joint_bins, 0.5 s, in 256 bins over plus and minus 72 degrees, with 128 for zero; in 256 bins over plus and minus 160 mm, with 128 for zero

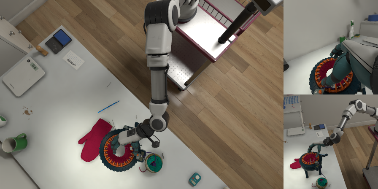R joints -13 54 32 72 79 -52 -27, 1067 236 238, 58 34 -74, 63 -77 14, 76, tips 15 1 124, 21 92 126, 4 93 125, -12 94 122. Camera 937 216 1047, -13 -13 -98, -70 71 0

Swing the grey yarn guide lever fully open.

126 132 127 127 125 128 131 203 128 128 128 128 128 128 128 128 128 128 128 128
